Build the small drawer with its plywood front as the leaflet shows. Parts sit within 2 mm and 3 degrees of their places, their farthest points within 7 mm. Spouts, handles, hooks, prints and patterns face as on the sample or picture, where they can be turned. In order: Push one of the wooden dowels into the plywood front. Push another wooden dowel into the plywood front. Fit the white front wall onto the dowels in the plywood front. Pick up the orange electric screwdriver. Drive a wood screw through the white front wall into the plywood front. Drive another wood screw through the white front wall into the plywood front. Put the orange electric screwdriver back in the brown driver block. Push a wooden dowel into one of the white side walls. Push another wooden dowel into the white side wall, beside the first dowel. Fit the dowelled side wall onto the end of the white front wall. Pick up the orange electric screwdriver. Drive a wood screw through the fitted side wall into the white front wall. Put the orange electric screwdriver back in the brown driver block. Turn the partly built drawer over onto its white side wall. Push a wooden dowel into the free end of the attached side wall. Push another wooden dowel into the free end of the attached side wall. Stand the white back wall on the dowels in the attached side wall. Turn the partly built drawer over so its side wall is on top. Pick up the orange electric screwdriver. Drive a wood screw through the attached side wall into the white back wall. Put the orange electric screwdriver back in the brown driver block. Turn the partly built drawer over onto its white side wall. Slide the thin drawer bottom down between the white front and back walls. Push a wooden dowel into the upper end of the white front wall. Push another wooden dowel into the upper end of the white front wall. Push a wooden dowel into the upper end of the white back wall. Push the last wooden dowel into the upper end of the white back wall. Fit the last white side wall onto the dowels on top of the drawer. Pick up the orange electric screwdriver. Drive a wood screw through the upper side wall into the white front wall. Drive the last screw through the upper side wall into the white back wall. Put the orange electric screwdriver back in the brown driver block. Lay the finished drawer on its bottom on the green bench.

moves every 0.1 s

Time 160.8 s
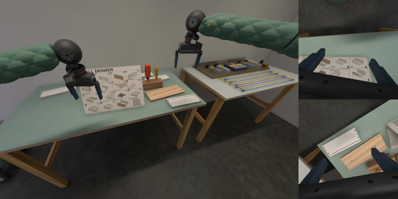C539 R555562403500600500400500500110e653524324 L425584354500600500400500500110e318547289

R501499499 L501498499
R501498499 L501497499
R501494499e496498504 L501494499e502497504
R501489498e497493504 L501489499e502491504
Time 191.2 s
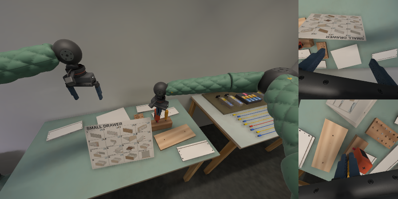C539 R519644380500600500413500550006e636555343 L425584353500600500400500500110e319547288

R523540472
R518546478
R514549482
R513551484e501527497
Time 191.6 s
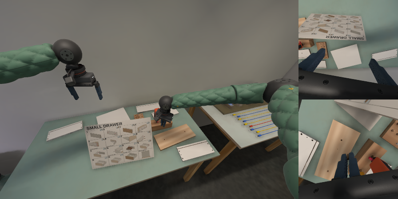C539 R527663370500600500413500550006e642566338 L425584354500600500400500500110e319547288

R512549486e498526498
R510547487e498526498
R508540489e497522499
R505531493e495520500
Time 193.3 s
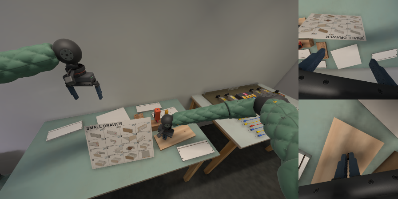C539 R531695364500600500413500549006e641582337 L425583354500600500400500500110e319547288

R501502499
R501501499
hold
hold
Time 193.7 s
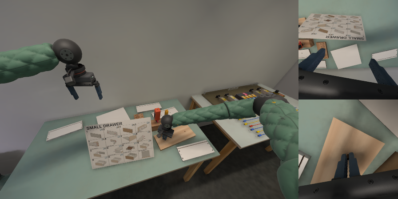C539 R531695365500600500413500549006e640583337 L425583354500600500400500500110e319547289

R501500499500500500511
hold
hold
hold
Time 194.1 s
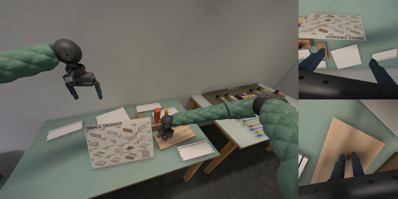C539 R531696365500600500413500549017e640583337 L425583354500600500400500500110e319547288

R501497498
R501491498
R502485498
R506486496
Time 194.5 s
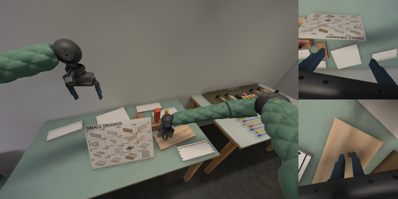C539 R532692364500600500413500549017e641581336 L425583353500600500400500500110e319547288

R510493494
R509502495
R505507497
R501510498
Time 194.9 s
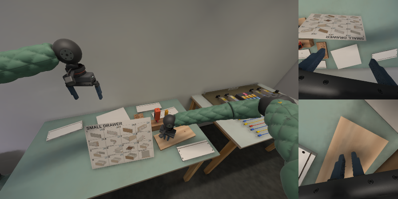C539 R534693363500600500413500549017e644581335 L425583354500600500400500500110e318547289

R500509499
R500510499
R501511499
R501509499
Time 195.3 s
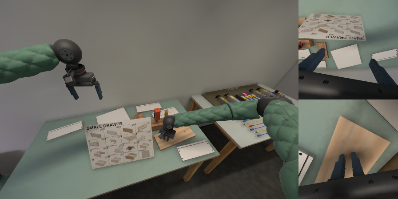C539 R534695363500600500413500549017e643583335 L425583354500600500400500500110e319547289

hold
hold
R501500499e496498504
R501491499
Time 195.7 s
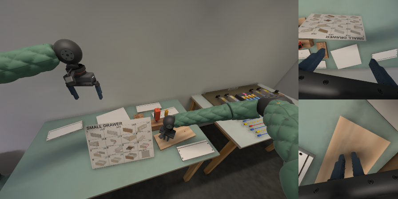C539 R534695363500600500413500549017e643582335 L425583354500600500400500500110e319547289

R501479500
R502470500500501500540
R502461503500503500540
R502455508500504500540
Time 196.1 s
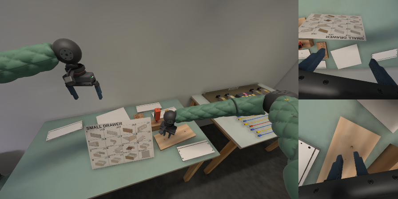C539 R534681364500600500414500551038e646576334 L425583353500600500400500500110e319547288

R502449511500504500540e504474501
R502447512500505500540e503473501
R501445513500505500540e502472501
R502444513500505500522
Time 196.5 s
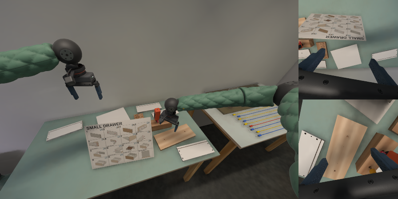C539 R535660370500600500418500557110e648565333 L425584354500600500400500500110e319547288

R502443514500505500500
R503447514500505500500
R503449520500505500500e497476502
R504451528500506500500
